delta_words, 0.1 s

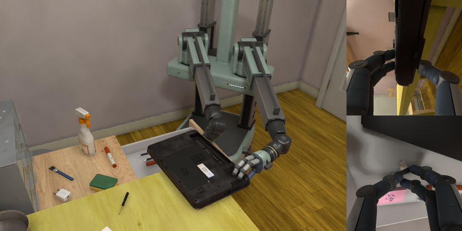R 102 981 1127, -39 91 18, -72 -17 -68, 2, tips 0 -11 145, 12 17 147, -12 -1 142. L 228 744 752, -77 12 -62, 9 99 8, 25, tips 0 21 145, 12 -20 145, -12 -21 146. Camera 1000, 0 55 84, 100 -1 0

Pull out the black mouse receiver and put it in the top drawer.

R down 1 tipaway 0 open 22t500490500i500511499m500518503 L right 0 ccw 1 close 15t500461477i500525492m500533482
